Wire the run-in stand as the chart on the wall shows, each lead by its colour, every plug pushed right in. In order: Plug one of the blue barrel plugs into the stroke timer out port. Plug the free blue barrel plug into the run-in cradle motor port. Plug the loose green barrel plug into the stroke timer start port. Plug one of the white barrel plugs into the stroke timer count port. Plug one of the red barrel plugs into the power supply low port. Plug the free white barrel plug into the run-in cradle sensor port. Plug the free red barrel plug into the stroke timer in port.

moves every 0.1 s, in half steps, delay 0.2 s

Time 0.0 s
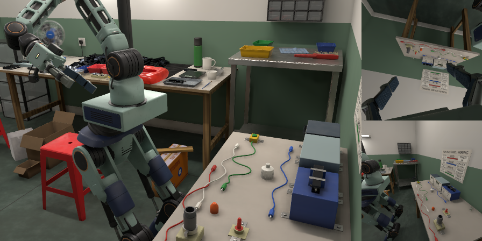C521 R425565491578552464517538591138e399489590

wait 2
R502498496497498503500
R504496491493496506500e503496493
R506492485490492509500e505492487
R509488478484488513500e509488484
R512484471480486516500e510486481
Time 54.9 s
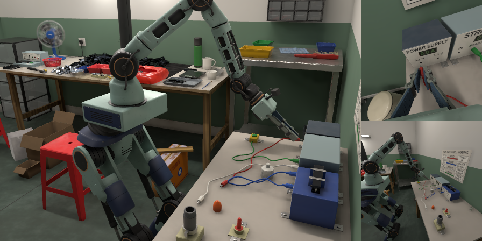C521 R603628540569565468458500409012e516504565

R509500495
R511500494
R514498493499500497500
R516498492
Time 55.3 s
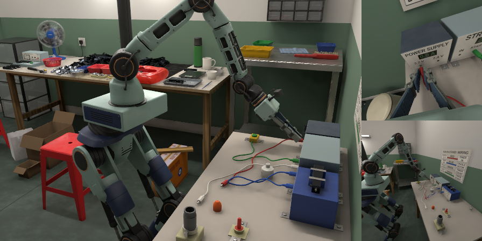C521 R605628539569565468458500409012e517505565

R522496490
R525496487
R528496486498502495500
R523494488
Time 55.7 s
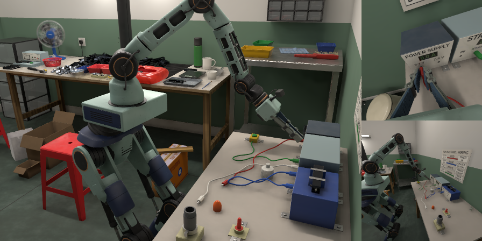C521 R606628538568566468458500409012e517506565

R520496489
R515496491498500495500
R507498494499500497500
R503500497
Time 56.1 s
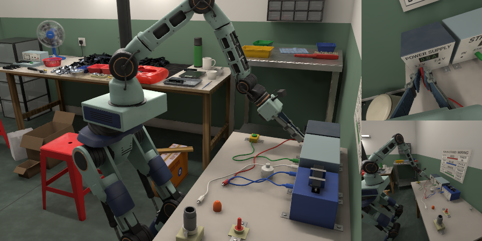C521 R608628538568566468457500410012e517506565

R499500497
hold
R499500497
hold
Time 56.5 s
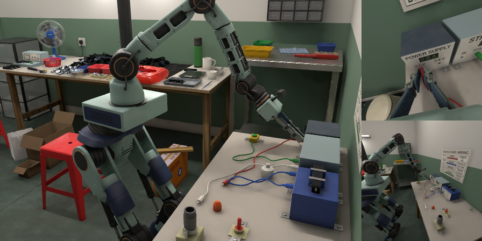C521 R608628538569565468458500409012e517506564

hold
R496500498
R496500500
R493500501
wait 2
R498500499501500503512
R499500497
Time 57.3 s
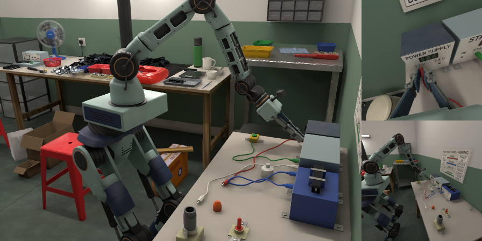C521 R607628538569565468458500409012e517506564

hold
R499498502500502500506
R493484506
R482468507500504500504
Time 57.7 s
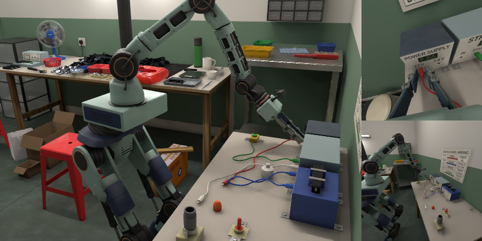C521 R607628537568566468457500410025e517506564

R460460503500516500500
R440464492500528500500e463466541
R429476472500534500500
R424490448500538500500
